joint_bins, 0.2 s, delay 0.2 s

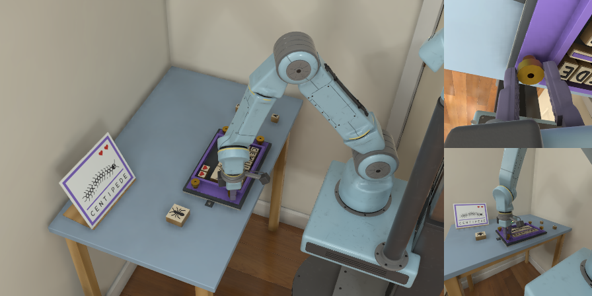R joints -22 32 4 129 -12 22 -4, 413 162 52, 0 0 -100, 49 -87 0, 25. Torso joints 461. Base. Camera 35 1140 1331, 27 -64 -72, -92 -39 0

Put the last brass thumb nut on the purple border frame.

115 130 108 126 161 131 181 0 128 128 128 128
